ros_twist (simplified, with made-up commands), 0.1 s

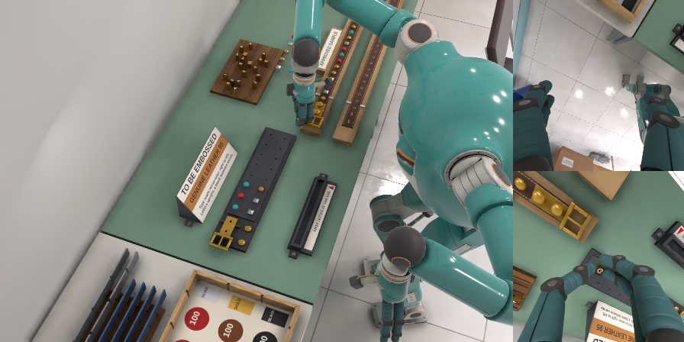R 407 -157 106, 1 4 -100, -21 98 4, 4, tips 0 -11 145, 12 9 145, -12 12 147. L 330 479 235, 0 0 -100, 0 -100 0, 126, tips 0 75 145, 12 -74 147, -12 -74 147. Base. Camera 634 978 1394, -5 -60 -80, -100 9 0

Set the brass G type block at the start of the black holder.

right_twist: {linear: {x: -0.073, y: 0.280, z: -0.017}, angular: {x: 0.00, y: 0.00, z: 0.00}}
right_gripper: {position: 0.000}
right_thumb: {thumb_x: 0.000, thumb_y: 0.000, thumb_z: 0.000}
right_index: {index_x: 0.000, index_y: 0.000, index_z: 0.000}
right_middle: {middle_x: 0.000, middle_y: 0.000, middle_z: 0.000}
left_twist: {linear: {x: 0.000, y: 0.000, z: 0.000}, angular: {x: 0.00, y: 0.00, z: 0.00}}
left_gripper: {position: 0.126}
left_thumb: {thumb_x: 0.000, thumb_y: 0.000, thumb_z: 0.000}
left_index: {index_x: 0.000, index_y: 0.000, index_z: 0.000}
left_middle: {middle_x: 0.000, middle_y: 0.000, middle_z: 0.000}
cmd_vel: {linear: {x: 0.000, y: 0.000}, angular: {z: 0.00}}
